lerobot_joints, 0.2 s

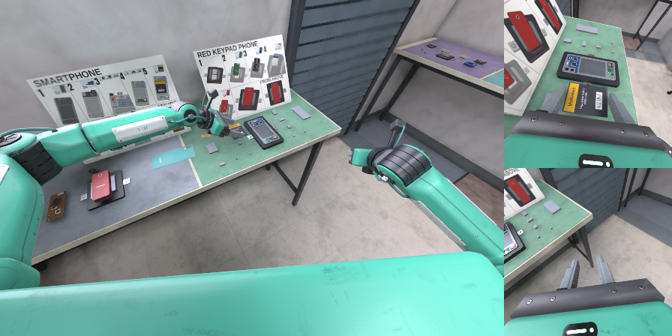R joints 0 57 -3 138 -155 81 50, 511 -387 938, 75 -14 -65, -18 -98 1, 34. L joints 79 34 -91 89 -82 30 -21, 699 16 916, 32 -73 -60, -92 -40 0, 81. Torso joints 603. Base. Camera 130 -7 1387, 61 -4 -79, -7 -100 0
{"right_j1.pos": 0.1, "right_j2.pos": 56.7, "right_j3.pos": -3.2, "right_j4.pos": 138.1, "right_j5.pos": -154.9, "right_j6.pos": 80.6, "right_j7.pos": 49.5, "right_grip.pos": 31, "left_j1.pos": 78.8, "left_j2.pos": 34.5, "left_j3.pos": -91.5, "left_j4.pos": 89.2, "left_j5.pos": -82.1, "left_j6.pos": 30.3, "left_j7.pos": -21.4, "left_grip.pos": 74, "t1.pos": 603.3, "forward.pos": 0.0, "left.pos": 0.0, "turn_left.pos": 0.0}

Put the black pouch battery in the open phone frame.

{"right_j1.pos": 0.0, "right_j2.pos": 56.8, "right_j3.pos": -3.1, "right_j4.pos": 138.2, "right_j5.pos": -154.9, "right_j6.pos": 80.6, "right_j7.pos": 49.5, "right_grip.pos": 31, "left_j1.pos": 80.2, "left_j2.pos": 27.1, "left_j3.pos": -93.1, "left_j4.pos": 83.6, "left_j5.pos": -83.6, "left_j6.pos": 29.1, "left_j7.pos": -18.2, "left_grip.pos": 72, "t1.pos": 603.4, "forward.pos": -0.1, "left.pos": 0.0, "turn_left.pos": 0.0}
